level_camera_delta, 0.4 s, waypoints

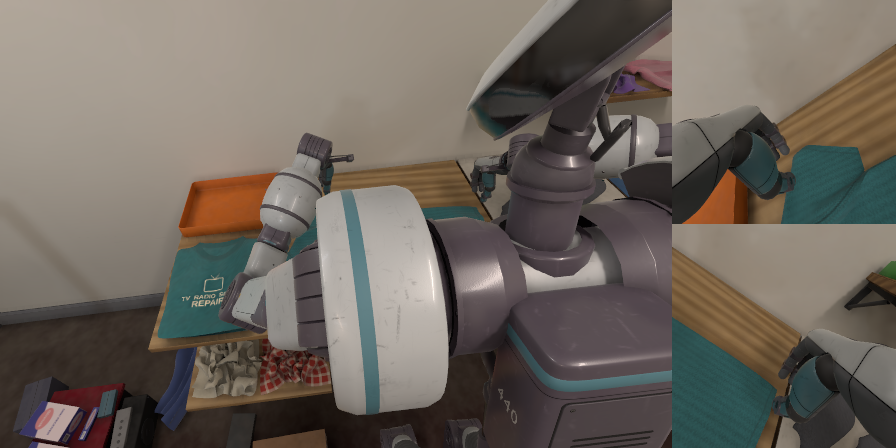R 431 766 885, 1 100 -1, -10 1 100, 31, tips 21 32 153, 29 84 155, 6 84 154. L -81 755 944, 0 100 0, 8 0 -100, 31, tips 21 -32 153, 30 -84 154, 6 -84 154. Base. Camera 1660, -5 71 71, 100 6 0

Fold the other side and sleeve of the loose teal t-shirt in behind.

R502553517501500500499t500500500i500500500m500500500 L511561543500499500499t500500500i500500500m500500500 B500500500
